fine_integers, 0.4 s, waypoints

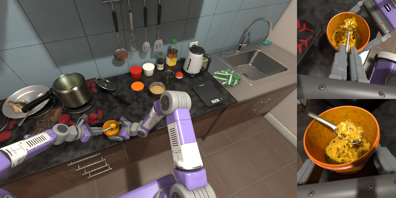R 506 25 844, 48 71 -52, 83 -56 0, 86. L 493 96 921, 22 -65 -73, -95 -32 0, 8. Camera 42 -27 1663, 60 -23 -77, -36 -93 0
50551,2475,84369,-21140,-11270,-11939,8643,49347,9565,92125,20945,-15011,8339,793

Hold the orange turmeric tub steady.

50548,2447,84376,-21103,-11250,-12007,7670,49685,10128,96617,20268,-14482,9171,0
